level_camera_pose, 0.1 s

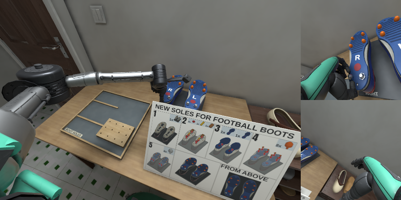R 463 3 208, 0 100 0, 34 0 94, 96, tips 15 -12 123, 21 106 124, 4 106 125, -13 107 122, -28 104 102. L 44 421 447, 1 100 0, -3 0 -100, 14, tips 17 -26 107, 17 -68 107, 6 -43 74, -10 -40 65, -21 -39 59. Base. Head 20 39. Camera 555, -3 71 71, 100 4 0
R616501302500600500534500594096t500500500i500500500m500500500r500500500l500500500 L511605362501600500497500400014t500500500i500500500m500500500r500500500l500500500 B500500500 E500500

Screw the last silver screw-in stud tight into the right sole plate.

L511605361501600500539500408010t500495500i500504500r500500501l500500501
